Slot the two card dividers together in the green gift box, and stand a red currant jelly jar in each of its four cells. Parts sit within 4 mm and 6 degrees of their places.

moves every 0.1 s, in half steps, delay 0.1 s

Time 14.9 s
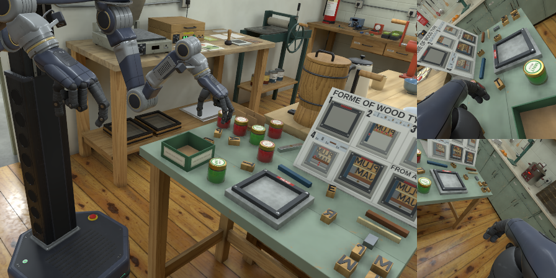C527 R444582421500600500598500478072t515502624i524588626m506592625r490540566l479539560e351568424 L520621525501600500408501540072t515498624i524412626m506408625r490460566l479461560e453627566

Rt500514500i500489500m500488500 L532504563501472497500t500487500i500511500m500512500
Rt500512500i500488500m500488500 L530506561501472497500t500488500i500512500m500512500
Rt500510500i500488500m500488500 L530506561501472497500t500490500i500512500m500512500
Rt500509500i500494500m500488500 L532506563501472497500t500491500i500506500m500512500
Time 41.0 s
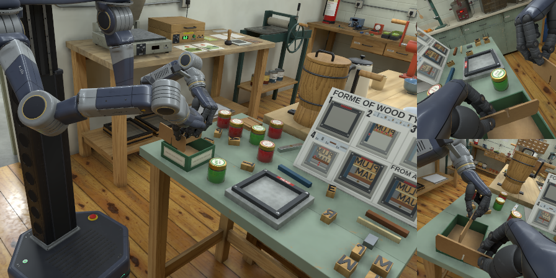C527 R495621483483593532571489570000t515539624i524553625m506552625r490542556l478541551e413596449 L507631519482593467421506561000t515461624i524449626m506447625r490457556l478458551e439633573

R523510550 L498530501
R530514561e529492526 L498536501
R532516563499498498500 L498540501
R528518558t501514495i498491496r500501500 L498536501
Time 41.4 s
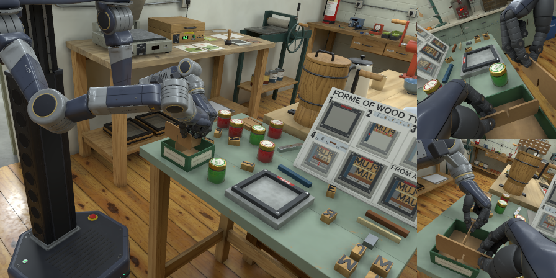C527 R500623492483593532570489571000t515539624i524553625m506552625r490542556l478541551e418595453 L507638519482593467421506561000t515461624i524449626m506447625r490457556l478458551e436634576

R523518550 L498528501
R519518540499500498500 L498518501
R514516532499498498500 L497508499
R509512525
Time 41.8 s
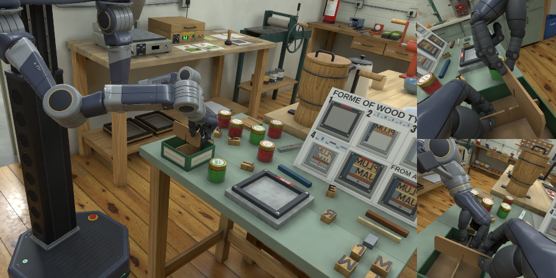C527 R506627503483594531569489571000t515539624i524552625m506552626r490543556l478541551e423595460 L508645520482593467421506561000t515461624i524449626m506447625r490457556l478458551e433635578

R504506514
hold
hold
hold
hold
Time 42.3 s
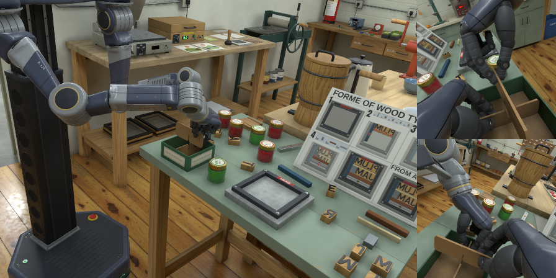C527 R508629507483594531569489572000t515539624i524552625m506552626r490543556l478541551e425595462 L508645519482593467421506561000t515461624i524449626m506447625r490457556l478458551e433635578

R498506501497504499500
R498512501496506501500
R497514502
R497516499498502501500
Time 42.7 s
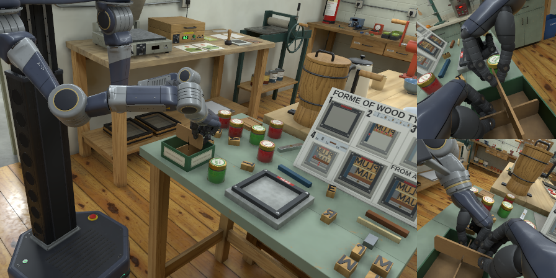C527 R508631507484594529570490570000t515539624i524552625m506552626r490543556l478541551e424595462 L508645519482593467421506561000t515461624i524449626m506447625r490457556l478458551e433635578

R497518499
R497520499
R498524501
R498530501 Lm499505498
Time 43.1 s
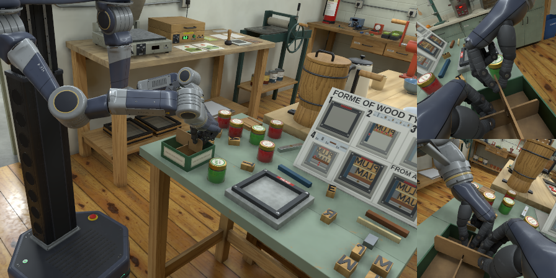C527 R508636507483594529571491570000t515539624i524552625m506552626r490543556l478541551e424597463 L508645519482593467421506561000t515461624i524449626m506447625r490457556l478458551e433635578

R497532499
R497530499
R497524499
R497518499
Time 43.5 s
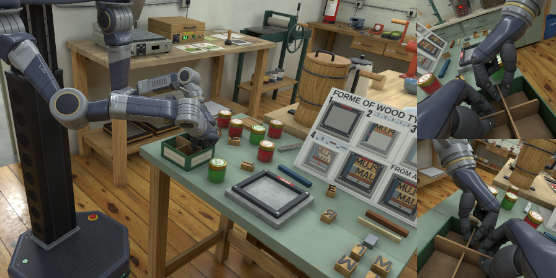C527 R508643507483594529571491570000t515539624i524552625m506552626r490543556l478541551e424599465 L507645519482593467421506561000t515461624i524449626m506447625r490457556l478458551e433635578

R498510501
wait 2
R497500499t502511497i498494498m500495498 Lt501488496i498506498m500504498
Rt501504499i499498499m500498499 Lt500496499i499502499m500501499
Rt500499500i500501500m500501500 Lt500501500i500499500m500499500
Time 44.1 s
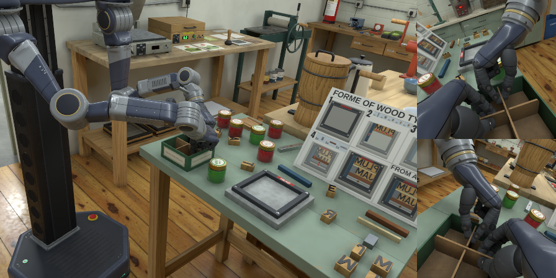C527 R508644507484594529571491570000t515539624i524552625m506553626r490543556l478541551e424599465 L507645519482593467421506561000t515461624i524448626m506447625r490457556l478458551e433635578

Rt500498500i500502500m500502500 Lt500502500i500498500m500498500
Rt500497500i500503500m500503500 Lt500503500i500497500m500497500
Rt500496500i500504500m500504500 Lt500504500i500496500m500496500
Rt500495500i500506500m500506500r500499502l500500503 Lt500506500i500492500m500494500r500502504l501502503
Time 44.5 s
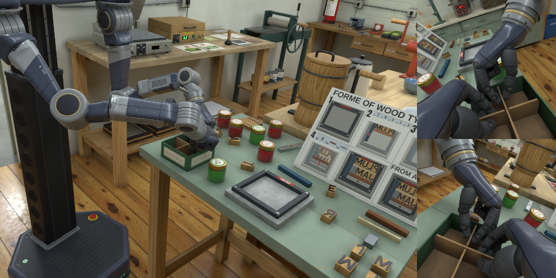C527 R508645506483594529571491570004t515536625i523555625m506555626r490543556l478541551e423599465 L508645519482593467421506561004t514464625i524446626m506444625r490457556l478458551e433635578

Rt500497500r500498506l500499503 Lt501503500r500501504l500501503
Rr500499504l501498506 Lr500502507l500501504
Rr500499503l500499504 Li500498500r500500504l500501502
Ri501502501r500498503l500500503 Lr500500504l501503504
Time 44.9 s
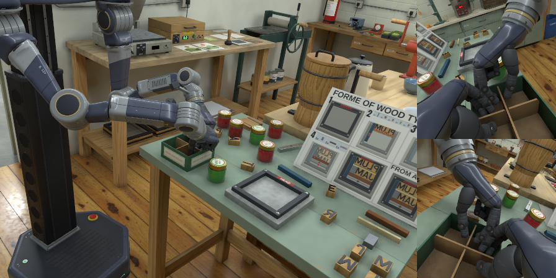C527 R508645506483594529571491570012t515533625i523559625m506560626r490541561l478540556e423600465 L507645520482593467421506561013t515468625i524440626m506439625r490459561l478459555e432635578

Ri501503501r500498504l500500502 Li500498500r500500502l501502503
R497496502 L498496501r500500502l500501504
R497480499e502488492 L499480503i500497500r500500502l500500502
R498464497r500501501l501500501 L501464504r500501501
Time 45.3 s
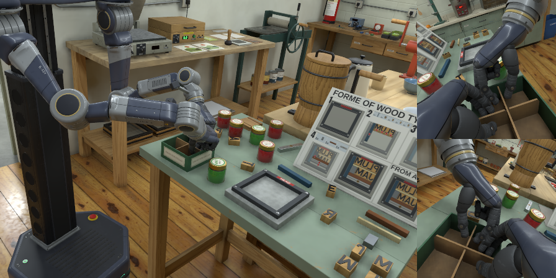C527 R508644507483594529571491570013t515533625i524560626m506561626r490539565l478540558e423599465 L507644520482593467421506561013t515468625i523441625m506439625r490459564l479462559e432635578

R500452488i500502500r500501501 L499452510i501497500r500501501
R500448481r500501501 L498450518l500499500
R498456475i500499500 L496458527i500501500
R496468472 L495470529
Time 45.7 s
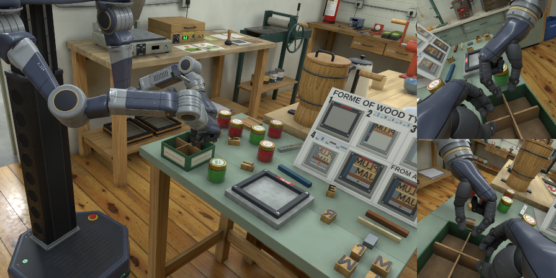C527 R508634504484594529571491570014t515532625i524562626m506561626r490540566l479540559e424596462 L508635523482593467421507561014t515468625i524438625m506439625r490460566l478461559e437634575

R497484481l500499501 L495482518
R498494494
hold
L498500501
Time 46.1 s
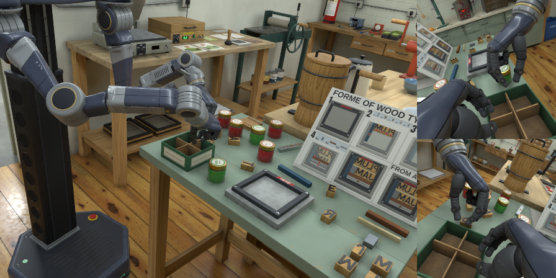C527 R508631500483594529571491570013t515532625i524561626m506561626r490540566l479539560e424594460 L507631526482593467421507561014t515468625i524439625m506439625r490460566l478461559e438633575

hold
hold
R489496490498500497500t500493500i500507500m500508500 L519494511503498498500t500508500i500492500m500492500
R480492477495500496500t500484500i500516500m500516500 L545488525506494498500t500516500i500483500m500483500
R473490465490500495500t500479500i500521500m500522500 L566482536509492496500t500521500i500479500m500479500
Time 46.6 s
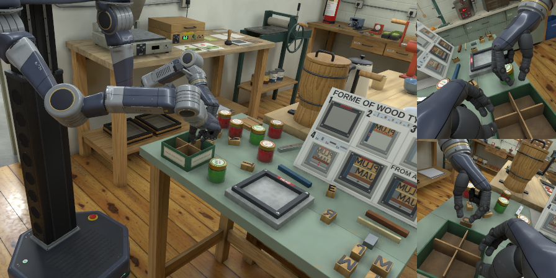C527 R507631499485595528571491570020t515530625i524564626m506564626r490540566l479539560e423594460 L511631528483593468420506560021t515471625i524435625m506435625r490460566l478461559e439633574

R467488457488500493500 L579484544511490495500
R461484451488500493500e462506460 L584488548511490495500e564472477
R460482450487500494500e462502460 L584492548512490497500e563470483
R460484450486502493500e463504465 L586494547513490494500
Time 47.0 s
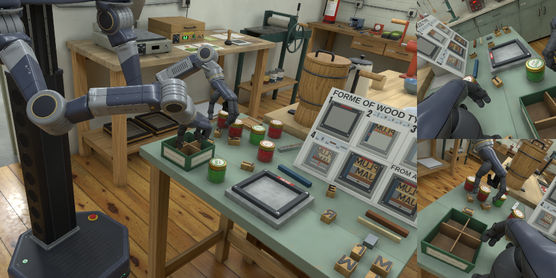C527 R501628489490598519571494571057t515511625i524583626m506584626r490540566l479539560e416597452 L529628538487596475416503555057t515489625i524417625m506417626r490460566l478461559e452628570

R460484450486502493500 L587496549513490494500
R460482450486500493500 L586498547511490495500
R462482449486500493500 L587498546513490494500
R465486454488500493500 L588498547513488494500
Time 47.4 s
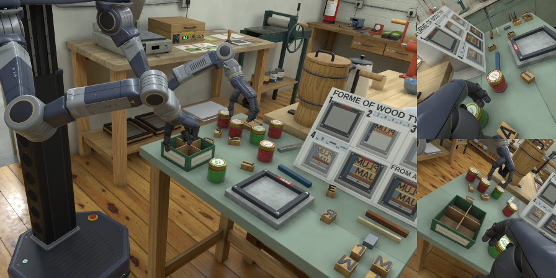C527 R493624477496600508571497570058t515510625i524583626m506584626r490540566l479539560e407598445 L548628548491598483413501549058t515489625i524417625m506417625r490460566l478461559e466621570

R467488460490500495500 L587498549512488492500
R475490469491500497500 L586498547512490492500
R482492480493500497500 L586502547513490494500
R492496491 L586508547511488495500
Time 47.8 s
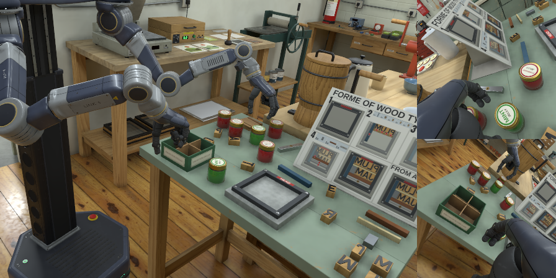C527 R487622468500600501571500570058t515510625i524583626m506584626r490540566l479539560e400599441 L568628559496600492409500542058t515489625i524417625m506417625r490460566l478461559e477612572

R496498498 L581514543510490493500
L564516532510492493500
L543514522507494496500
L519508511502496496500
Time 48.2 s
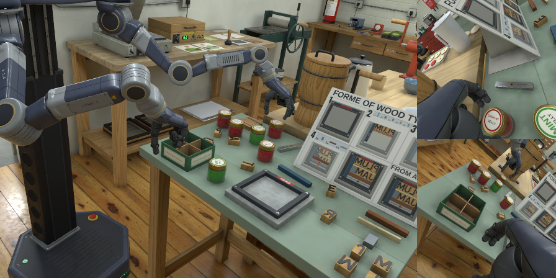C527 R486622468500600500571500570058t515510625i524583626m506584626r490540566l479539560e399599441 L585632568498600499407499536058t515489625i524417625m506417625r490460566l478461559e487601576

hold
hold
L498498497502500499500
hold
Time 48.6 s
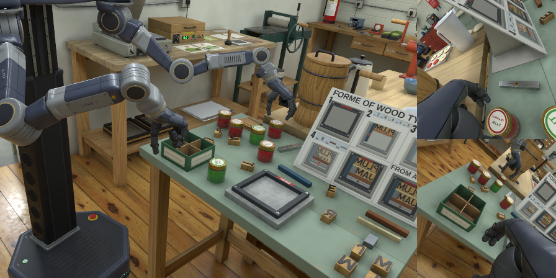C527 R486622468500600500571500570058t515510625i524583626m506584626r490540566l479539560e399599441 L586632569500600500406500534058t515489625i524417625m506417625r490460566l478461559e488600577

hold
L497512499
L496526501
L497532502
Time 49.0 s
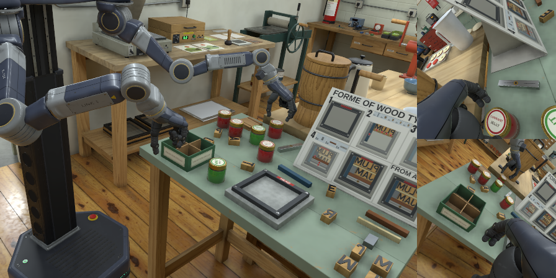C527 R486622468500600500571500570058t515510625i524583626m506584626r490540566l479539560e399599441 L586635569500600500406499535058t515489625i524417625m506417625r490460566l478461559e488600577

L497528502
L498516501499500498500
L497504499
hold
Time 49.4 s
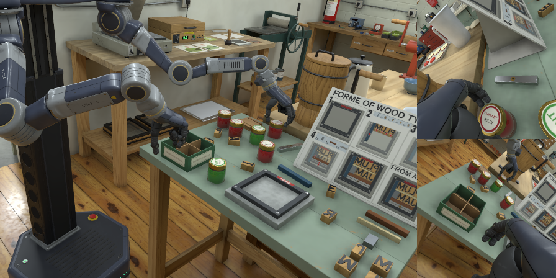C527 R486622468500600500571500570058t515510625i524583626m506584626r490540566l479539560e399599441 L587640569500600500406500534058t515489625i524417625m506417625r490460566l478461559e487602578

hold
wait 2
Lt500493500i500505500m500505500
hold
Li500505500m500505500
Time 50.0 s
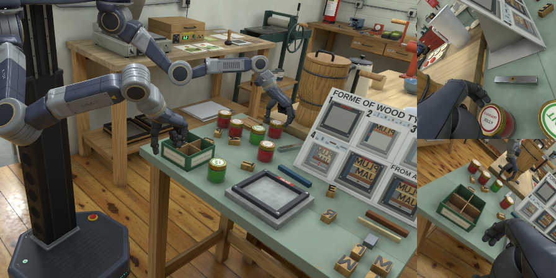C527 R486622468500600500571500570058t515510625i524583626m506584626r490540566l479539560e399599441 L586640569500600500406500535053t515487625i524419625m506419626r490460566l478461559e487602578

Lt500500499i500500501m500505500
Lt501483497i499508499m500508498r500500499l501500499
Lt502465491i499516497m500515495r500500497l501500497
Lt504452483i498523494m500522492
Lr500500497
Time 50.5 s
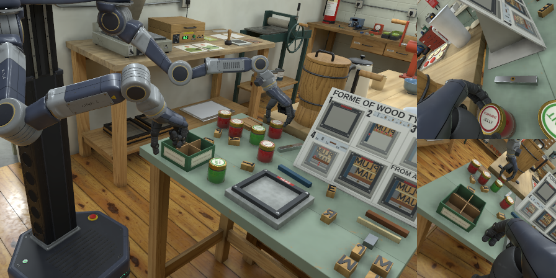C527 R486622468500600500571500570058t515510625i524583626m506584626r490540566l479539560e399599441 L586640569500600500406500535048t515485624i524422625m506422625r490460565l479461558e487602578

Lt505453482i497524494m499523492r500500497l500500498
Ll500500498
Lr500500497l501499498
Lr500500497l501499498
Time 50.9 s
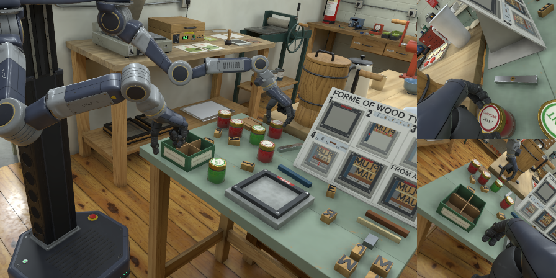C527 R486622468500600500571500570058t515510625i524583626m506584626r490540566l479539560e399599441 L586640569500600500406500534046t515484624i524422625m505422625r490460561l479461555e487602578

hold
Lr500499498l500500498
L497484499
L497462499
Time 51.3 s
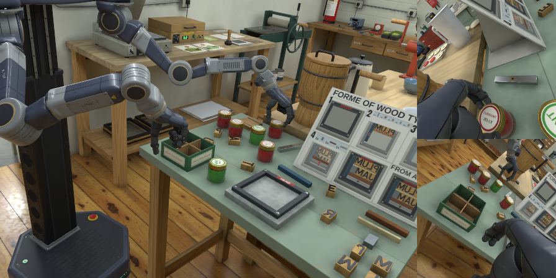C527 R486622468500600500571500570058t515510625i524583626m506584626r490540566l479539560e399599441 L586640569500600500406500535046t515484624i523422625m505422625r491460558l479460553e487602578

L494440499500502500500r499499499l500499499
L488428496500504500500
L469426485500512500500
L443428471500524500500t504454482r500499499l500499499
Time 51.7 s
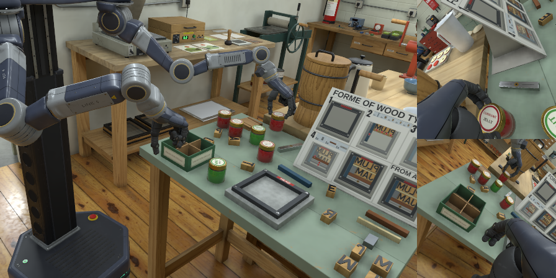C527 R486622468500600500571500570058t515510625i524583626m506584626r490540566l479539560e399599441 L586629569500600500407500536046t515484624i523422625m505422625r490459557l479459552e488600577

L423440462500534500500
L411456455500538500500
L406472451501538502500
L403486451499536503500
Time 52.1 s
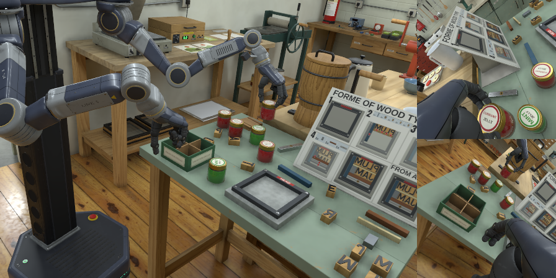C527 R486622468500600500571500570058t515510625i524583626m506584626r490540566l479539560e399599441 L571617561501600500417501556046t515484624i523422625m505422625r490458556l478458551e484604574

L402496452499536503500
L401500450498536501500
L402500449498536501500
L402500449501536502500
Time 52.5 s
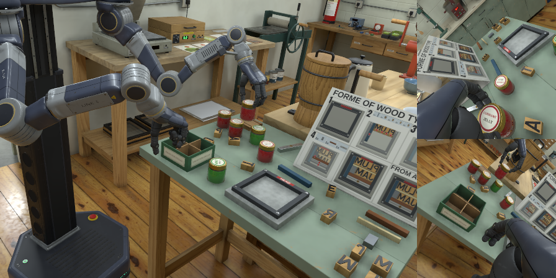C527 R486622468500600500571500570058t515510625i524583626m506584626r490540566l479539560e399599441 L550615550501600500435501576046t515484624i523422625m505422625r490458556l478458551e477612571

L402498449501536502500
L401500450499536503500
L402500452499536503500
L403500451499536503500
